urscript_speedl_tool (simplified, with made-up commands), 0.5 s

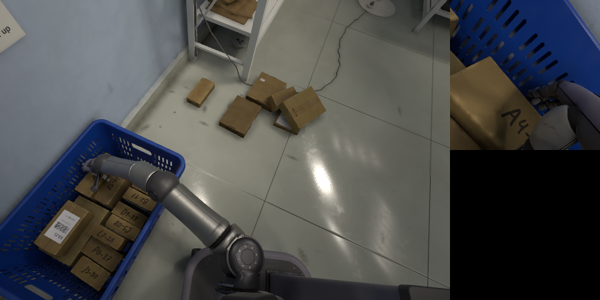R -443 954 340, -3 100 -3, -92 -1 40, 81, tips 13 -16 101, 17 95 102, 3 92 104, -11 92 101. Base. Camera 1104, 9 89 45, 100 -10 0

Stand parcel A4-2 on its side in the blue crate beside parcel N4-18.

speedl(in_tool([0.001, -0.002, -0.098, 0.00, 0.00, -0.02]), a=5)
rq_move(0)
set_thumb([0.000, 0.003, 0.001])
set_index([0.002, -0.008, 0.005])
set_middle([0.000, 0.000, 0.000])
set_ring([0.000, 0.000, 0.000])
set_base([0.000, 0.000, 0.000])
